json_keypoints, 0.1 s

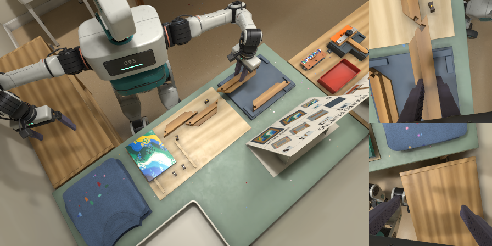R 310 -370 206, 0 0 -100, 0 -100 0, 128. L 248 471 107, 1 -1 -100, -94 -35 0, 25. Base. Camera 764 84 1027, -37 6 -93, 29 96 -5
{"right": {"points": [310.4, -369.8, 326.4, 310.5, -295.5, 206.6, 310.1, -443.5, 206.2]}, "left": {"points": [247.0, 472.0, 226.9, 226.7, 462.6, 106.8, 269.1, 478.4, 106.9]}, "base": [0.0, 0.0, 0.000]}

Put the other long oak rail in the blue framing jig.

{"right": {"points": [310.3, -369.6, 326.4, 310.5, -295.5, 206.5, 310.2, -443.5, 206.3]}, "left": {"points": [208.0, 516.3, 226.9, 198.3, 512.5, 106.9, 217.2, 519.6, 106.9]}}
